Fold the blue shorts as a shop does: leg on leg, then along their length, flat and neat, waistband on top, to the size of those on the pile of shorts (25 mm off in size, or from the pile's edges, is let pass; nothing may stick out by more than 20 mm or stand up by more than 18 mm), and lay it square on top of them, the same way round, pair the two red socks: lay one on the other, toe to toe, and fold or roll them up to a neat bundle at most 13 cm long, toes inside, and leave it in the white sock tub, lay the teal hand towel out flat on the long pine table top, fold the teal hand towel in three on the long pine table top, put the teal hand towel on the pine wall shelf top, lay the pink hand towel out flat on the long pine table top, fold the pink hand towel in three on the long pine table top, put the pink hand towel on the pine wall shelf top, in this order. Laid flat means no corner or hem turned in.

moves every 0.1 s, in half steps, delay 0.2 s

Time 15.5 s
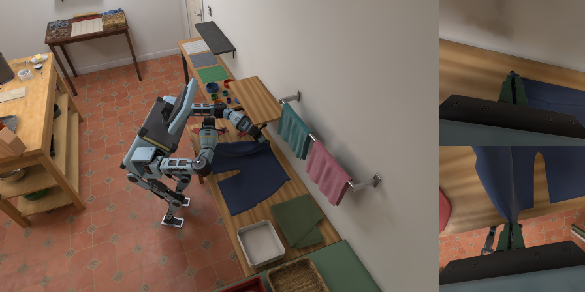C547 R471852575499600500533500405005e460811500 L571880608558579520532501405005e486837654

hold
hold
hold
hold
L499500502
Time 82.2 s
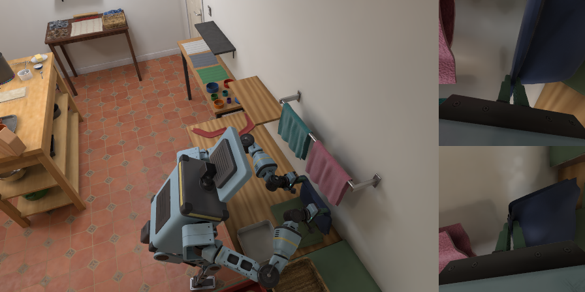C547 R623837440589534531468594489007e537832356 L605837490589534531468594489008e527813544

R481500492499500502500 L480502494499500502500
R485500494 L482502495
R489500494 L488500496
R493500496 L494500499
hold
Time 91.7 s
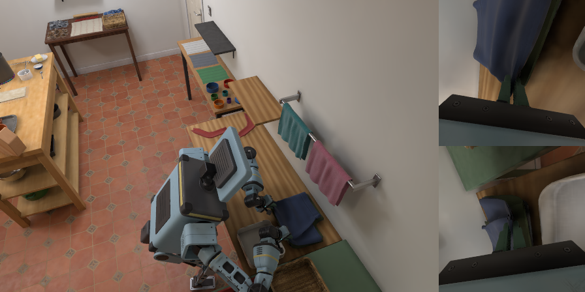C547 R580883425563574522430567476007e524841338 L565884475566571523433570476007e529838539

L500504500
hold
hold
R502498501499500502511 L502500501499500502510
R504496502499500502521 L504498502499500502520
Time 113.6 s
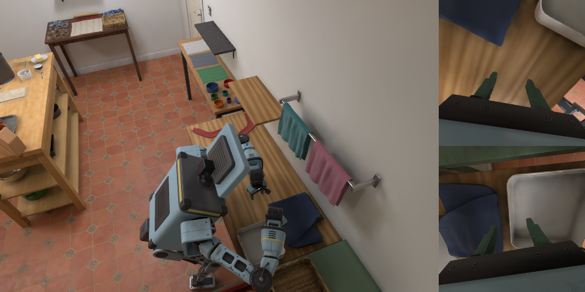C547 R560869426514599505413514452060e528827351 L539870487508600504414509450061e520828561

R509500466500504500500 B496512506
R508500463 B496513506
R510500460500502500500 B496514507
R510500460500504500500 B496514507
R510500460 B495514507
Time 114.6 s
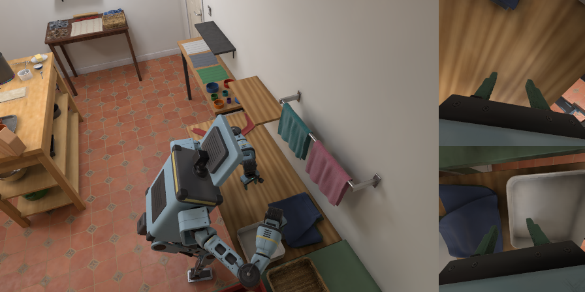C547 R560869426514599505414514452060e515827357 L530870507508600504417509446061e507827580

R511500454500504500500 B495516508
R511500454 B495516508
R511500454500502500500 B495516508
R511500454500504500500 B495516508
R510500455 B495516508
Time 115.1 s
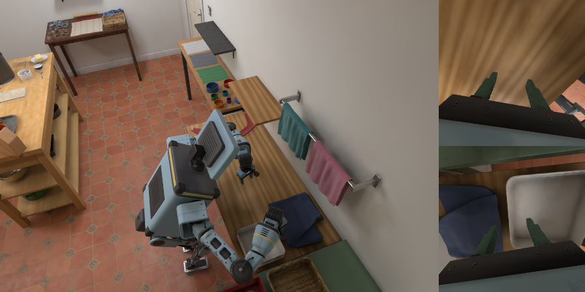C547 R561869426513599505413514452060e507827362 L524870519508600504418509443061e499828590

R510500455500504500500 B495516508
R512500456 B495516508
R512500456500504500500 B495516508
R509500457 B495516508
R508500459498502499500 B495515508
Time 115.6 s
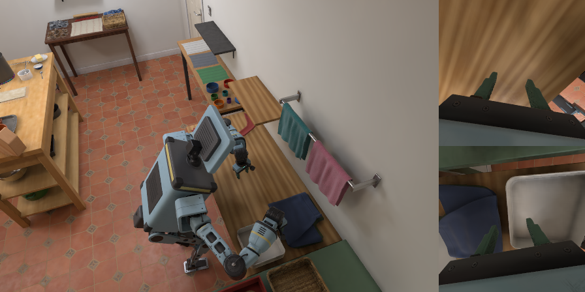C547 R561869426513599505413514452060e500827368 L518870530507600504420509440061e491827601

R510500460498504499500 B495514507
R510500460 B496513507
R509500462500502500500 B496513507
R509500466500502500500 B496513506
R508500468500502500500 B496512506
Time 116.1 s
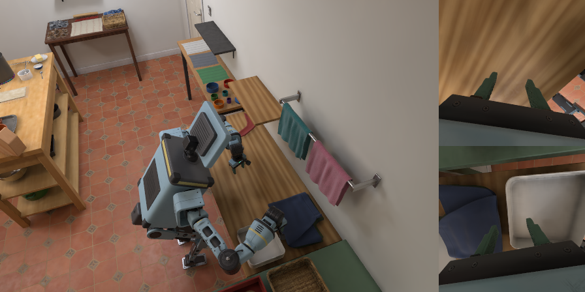C547 R561869425513599505413514452060e495826374 L513870540507600505422509438061e484827609

R507500470500502500500 B497511506
R507500470500502500500 B497511505
R508500472500502500500 B497510504
R506500476500502500500 B497509504
R505500478500502500500 B497508504
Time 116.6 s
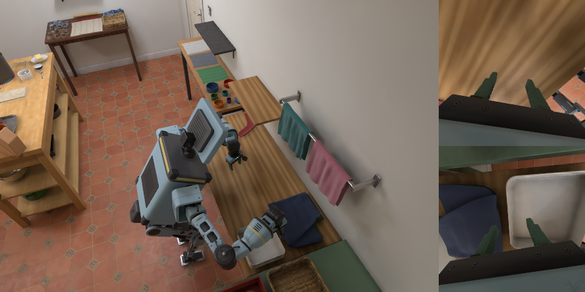C547 R561869425513599505414514452060e491826379 L509870546507600505423509437061e478828616

R504500480 B498507504
R504500484500502500500 B498506504
R503502486 B498505503
R502500488 B499504502
R503500490 B499503501
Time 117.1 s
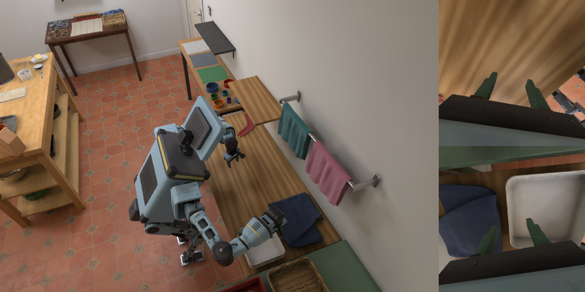C547 R560869426513599505413514452060e488826382 L506870552507600505424509435061e474828620

R503500495 B499502501
R502500496
hold
hold
hold
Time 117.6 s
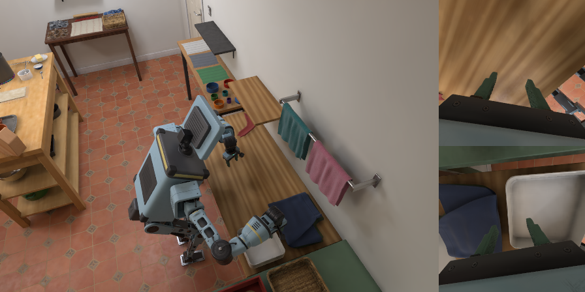C547 R561869425514599505414514452060e488826383 L505870553507600505424509435061e473827621

hold
L497508519500498500497
L497516539499496502500
L495524561496494503500
L495526574496492503495
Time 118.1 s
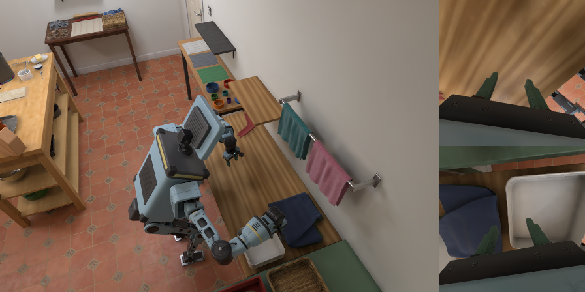C547 R561869425514599505414514452060e488826383 L504872557507600505425508434058e471829624

L497528580498492504500
L501528580498492504500
L504526579498492504500
L504524579498490504495e450504539
L506522580498490504500
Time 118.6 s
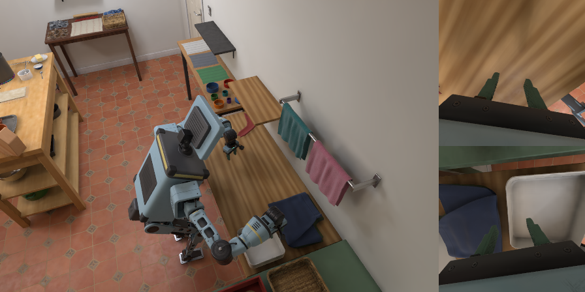C547 R561869425514599505414514452060e488826383 L505879578503600502430504429053e457834638

L508520579499492502497
L508520579499492502500
L511516578496492503500
L512514576497490501500
L514512577500490500500
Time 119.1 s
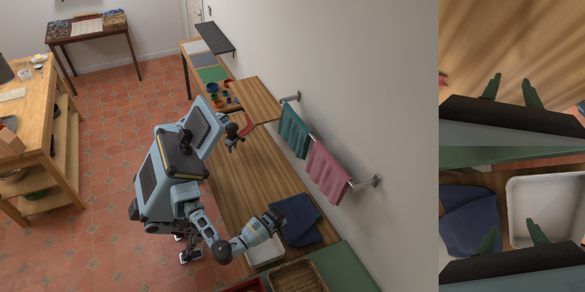C547 R561869425514599505414514452060e488826383 L507885599500600500436500423045e446835646

L518512577502490501500
L520512578500490500497e487494507
L523510577500492500500
L526508579501492498500
L529508578501490498500
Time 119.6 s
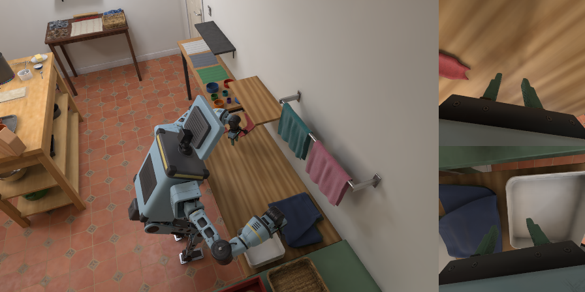C547 R561869425514599505414514452060e488826383 L513888620500600500443499418042e441835648

L530508577500490500500
L532506576500490500500
L533506574500490500500
L531502561503492499500
L523500546503494499500
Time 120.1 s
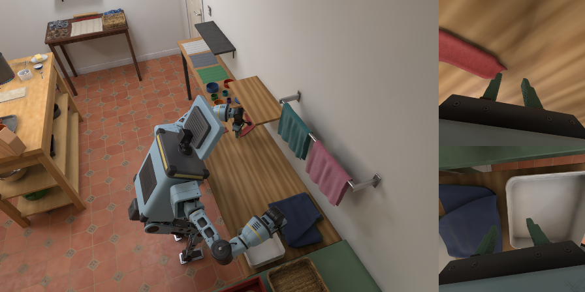C547 R561869425514599505414514452060e488826383 L522890643500600499452499412042e444835646

L512500524
L505500507
hold
hold
L501508503
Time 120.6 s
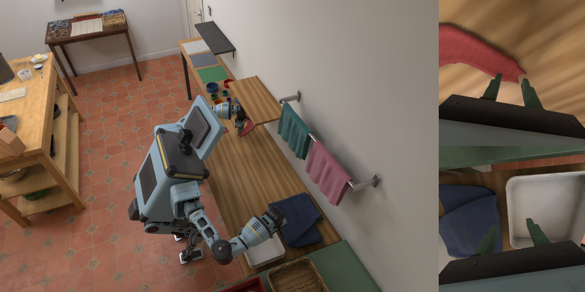C547 R561869425514599505414514452060e488826383 L525890647500600500454500411042e448835644

L503516506
L508520506
L508518506
L506518505
L506518505
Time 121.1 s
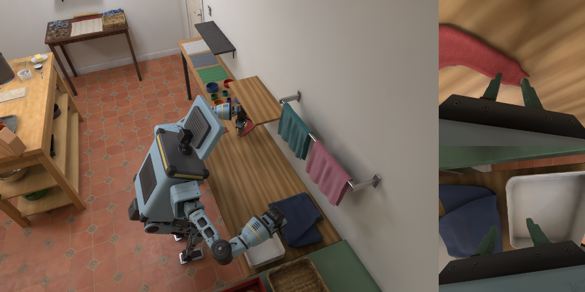C547 R561869425514599505414514452060e488826383 L526894649500600500454500411042e449837643

L503512504
hold
L500500500500500500497
L502500501500500500496
L502500501500500500509
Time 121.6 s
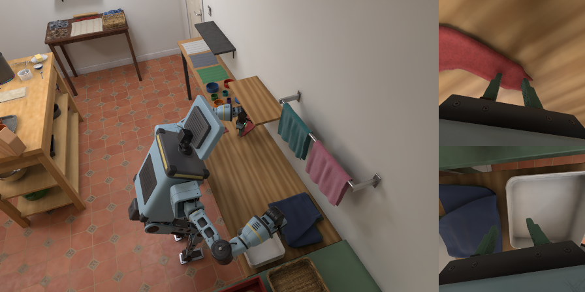C547 R561869425514599505414514452060e488826383 L527896649500600500454500411038e450838643

L500498500
hold
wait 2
L500502500
L500504500
L500506500
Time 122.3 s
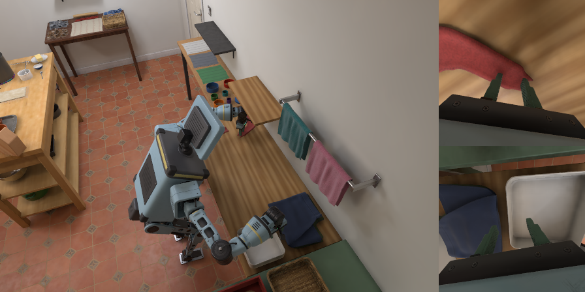C547 R561869425514599505414514452060e488826383 L527896650500600500454500411040e450838642

L500508500
L500508500
L500506500
L500508500
hold
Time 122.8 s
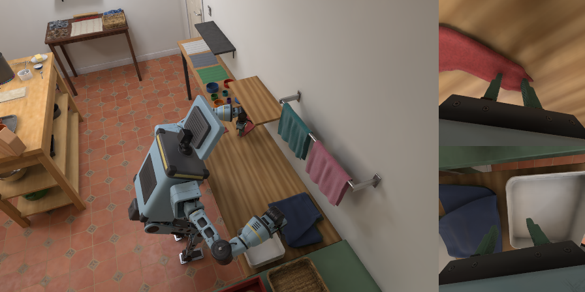C547 R561869425514599505414514452060e488826383 L527897650500600500454500411040e450838642

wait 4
L500508500500500500493
hold
hold
hold
L498506499499500502494
hold
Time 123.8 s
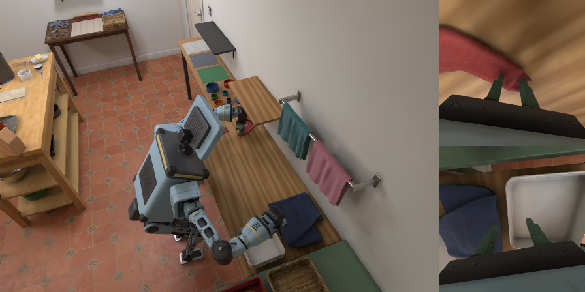C547 R561869425514599505414514452060e488826383 L527897649501600500454501411033e450838642

L499508502
hold
L500508500500500500494
hold
hold
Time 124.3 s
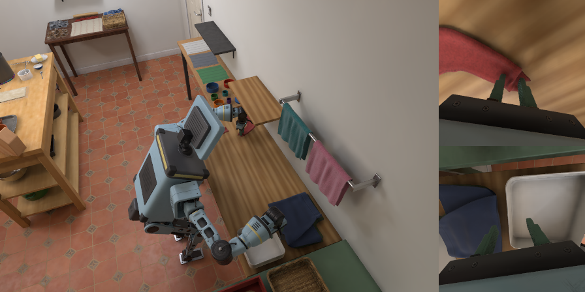C547 R561869425514599505414514452060e488826383 L527897649501600500454500411021e450838642

hold
L497508501499500502495
hold
hold
hold
L498508499500500500494
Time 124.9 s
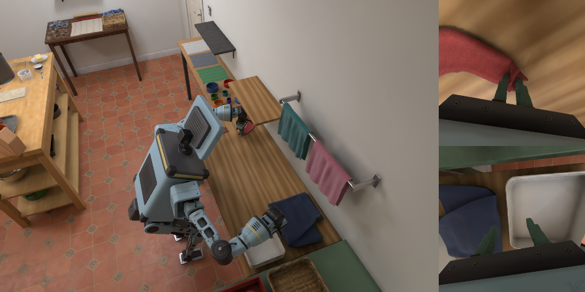C547 R561869425514599505414514452060e488826383 L527897650500600500454500411016e450838642

hold
hold
hold
L497508501501500503496
hold
L500508500499500502503
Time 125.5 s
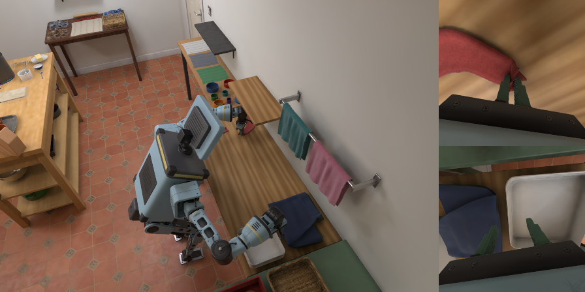C547 R561869425514599505414514452060e488826383 L527897649501600500454500411005e450838642

hold
L497508501500500500495
hold
hold
hold
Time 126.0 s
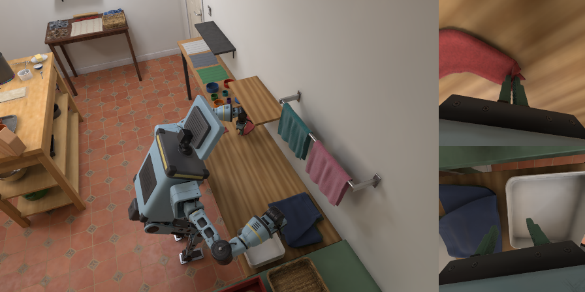C547 R561869425514599505414514452060e488826383 L527897649501600500454501411003e450838643

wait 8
L497490496
L494478490498500504500
L490472481
L486476470
L485482460
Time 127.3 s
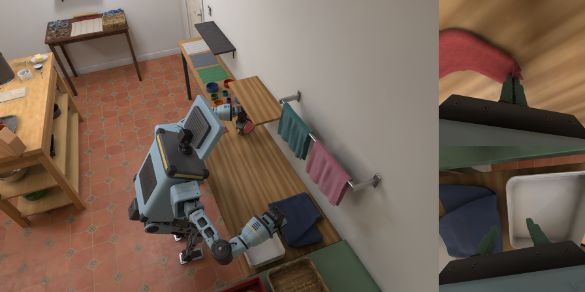C547 R561869425513599505414514452060e488826383 L526894647499600500454499411003e449837643

L482488452
L480492444
L479494437
L478494434
L476494433e493494505
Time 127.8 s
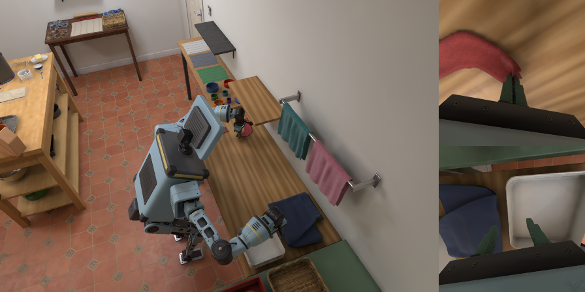C547 R561869425514599505414514452060e488826383 L520890632500600500454500411003e444837646

L475494435e495492504
L476492438e497502501
L478490443e500500500
L478486448500502500500e503498499
L479478450
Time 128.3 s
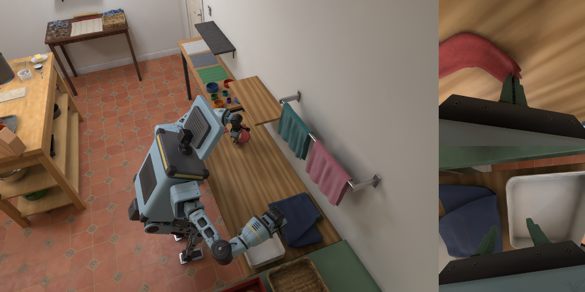C547 R561869425513599505414514452060e488826383 L513888615499600500454500411003e443837647

L479470450500504500500
L478462452499504502500
L477456454499504502500
L480452460500504500500
L484448471500504500500
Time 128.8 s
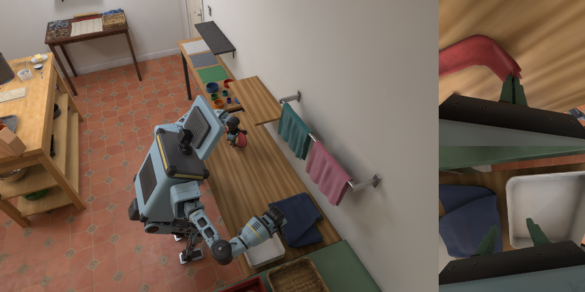C547 R561869425514599505414514452060e488826383 L507878602499600500451500413003e444834647

L485448481499506502500
L489448490499508502500
L491446495500508500500e499464502
L490442497500508500500e496446503
L489438499500508500500e495444502
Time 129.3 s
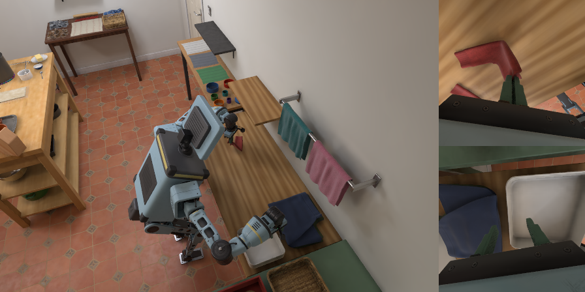C547 R561869426514599505414514452060e488826383 L503863599500600500445500416003e445828646

L491438500499508502500e496450500
L495436502497508501500e496450500
L496438500500510500500e493446496
L496436500500510500500e495444493
L496438503500510500500e493448492
